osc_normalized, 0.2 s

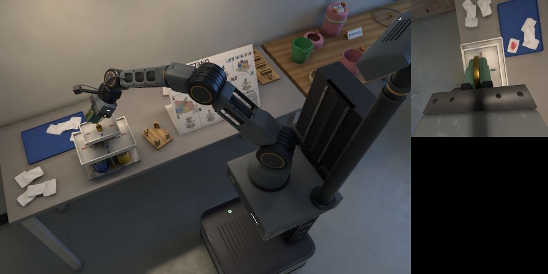R 577 -413 268, 66 1 -75, 2 -100 0, 7. Base. Camera 539 452 1219, -26 -53 -81, -91 42 1

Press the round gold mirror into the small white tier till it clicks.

[0.000, 0.000, 0.000, -0.003, 0.001, 0.000, -0.01, 0.000, 0.000, 0.000]
